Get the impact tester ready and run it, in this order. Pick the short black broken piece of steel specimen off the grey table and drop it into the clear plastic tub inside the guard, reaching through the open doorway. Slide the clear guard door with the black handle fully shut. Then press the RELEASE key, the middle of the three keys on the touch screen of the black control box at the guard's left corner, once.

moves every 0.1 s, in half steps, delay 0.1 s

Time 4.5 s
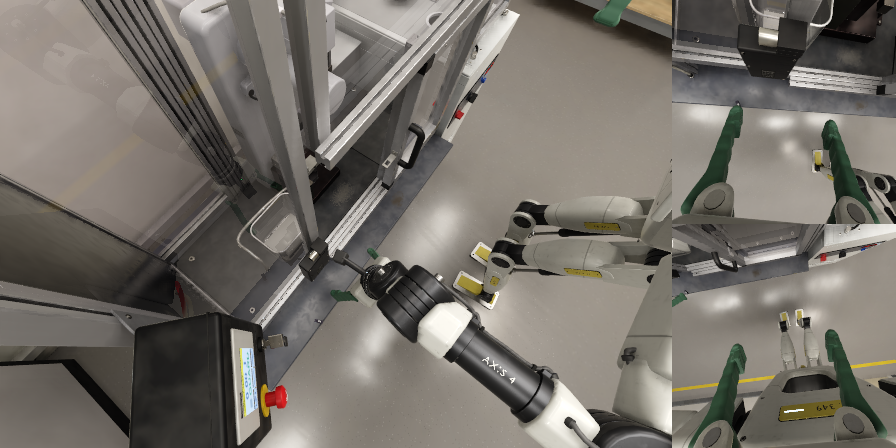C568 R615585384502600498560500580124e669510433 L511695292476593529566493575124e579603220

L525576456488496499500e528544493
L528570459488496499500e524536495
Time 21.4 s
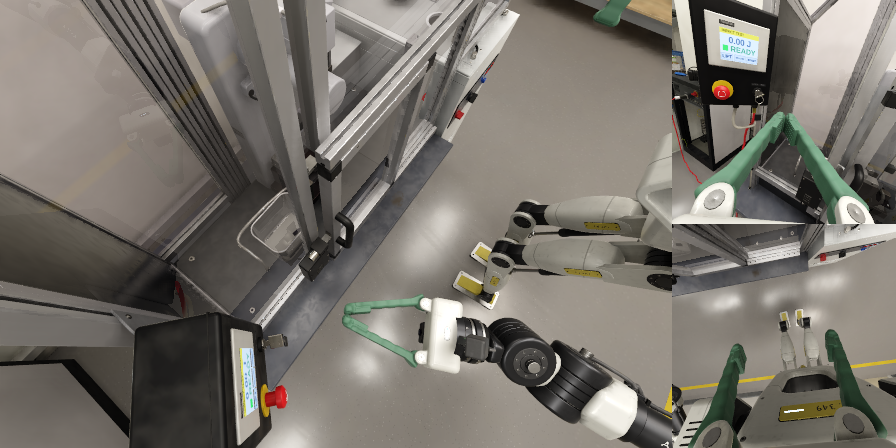C568 R615584384502600499560500580124e669510433 L501621261401501517517500599000e639612202

L453430435500478503500e469476494
L443440442500480503500e455480496
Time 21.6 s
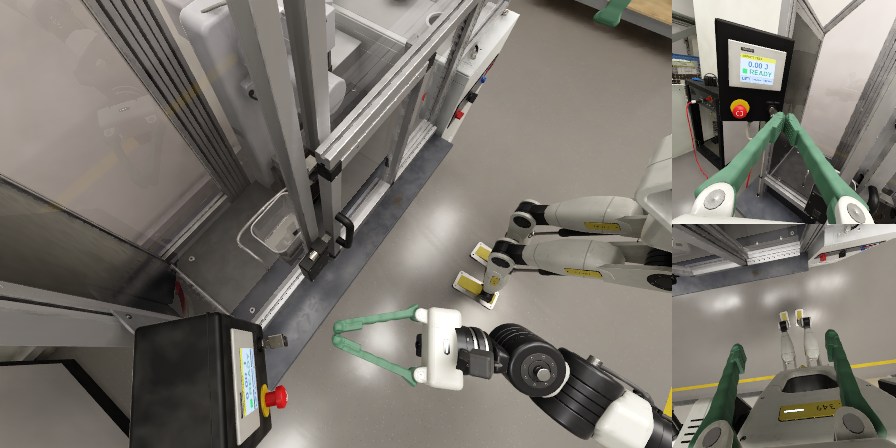C568 R615585384502600499560500580124e669510433 L497613253400500509509500600000e638608201

L441458456500482500500
L446474469500486500500
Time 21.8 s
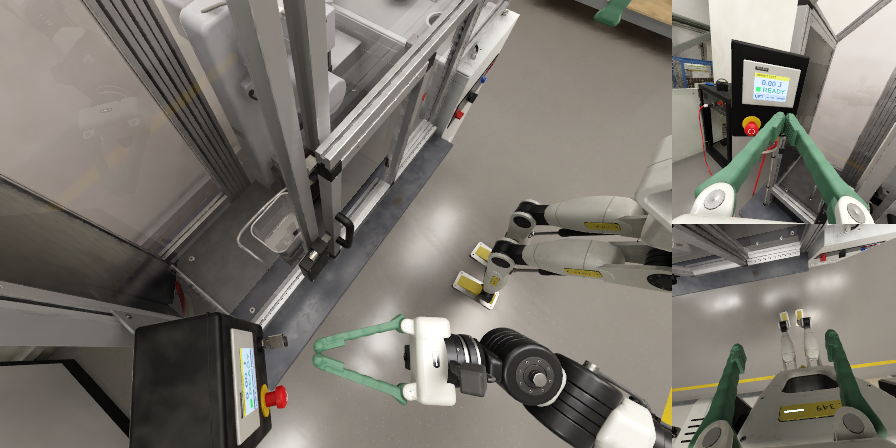C568 R615585384502600499560500580124e669510433 L491607248400499502502500600000e634605201

L459484482500490500500
L471492488500494500500
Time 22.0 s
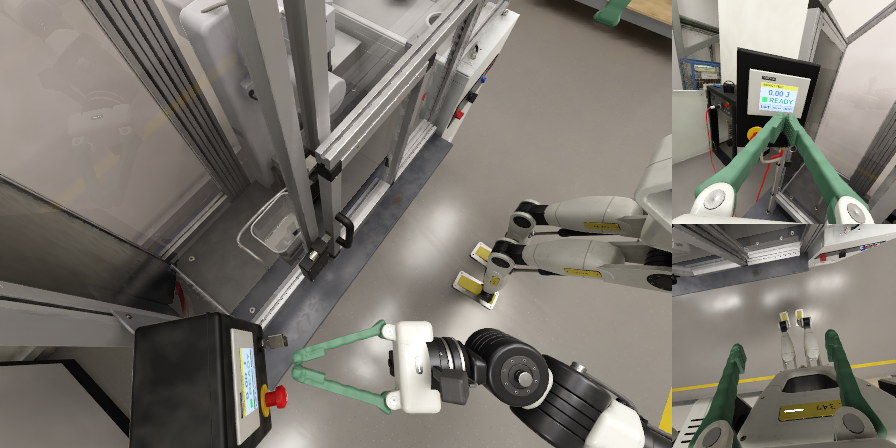C568 R615585384502600499560500580124e669510433 L485605245400499498498500600000e628605201

L485498496
hold
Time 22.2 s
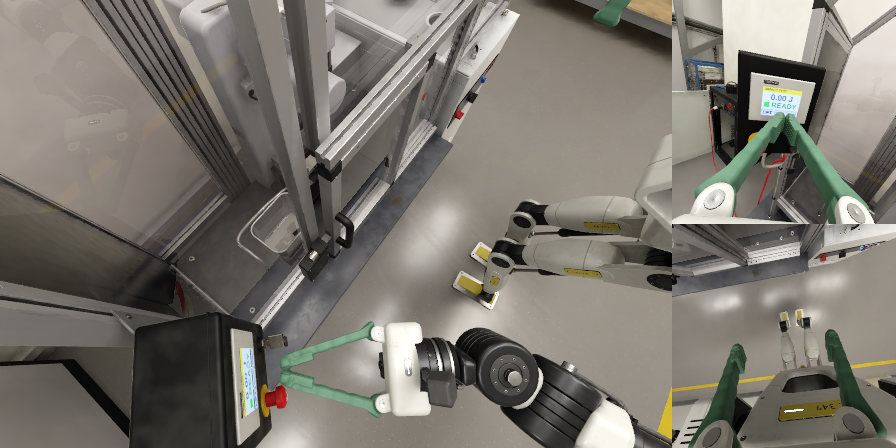C568 R615585384502600499560500580124e669510433 L482604244400499496496500600000e625604201

L500500500
hold
L498500499
L491502498
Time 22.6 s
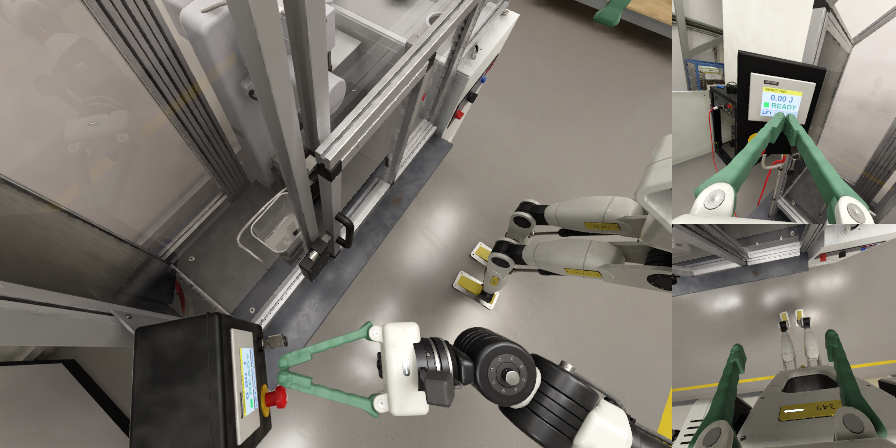C568 R615585384502600499560500580124e669510433 L482604244400499496496500600000e624605201

L481502498
L477502498
